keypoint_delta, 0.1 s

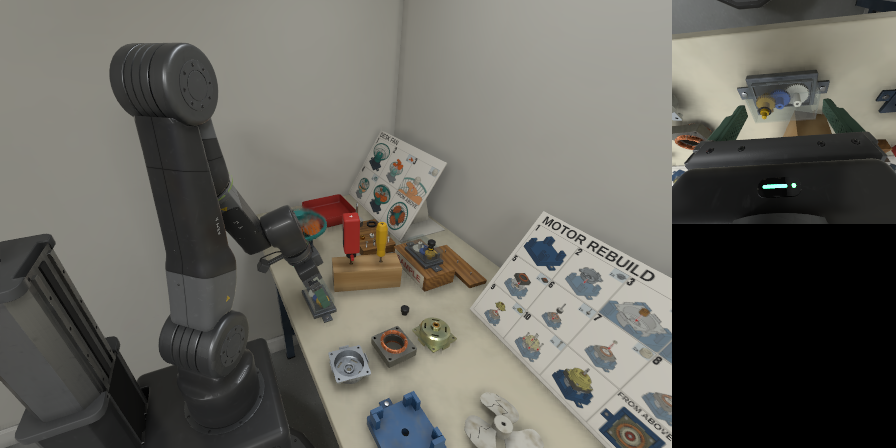R -65 595 650, 29 95 12, -39 0 92, 110. Base. Camera 649, -1 52 85, 100 2 0

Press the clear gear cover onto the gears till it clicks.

R499482502 B500500500
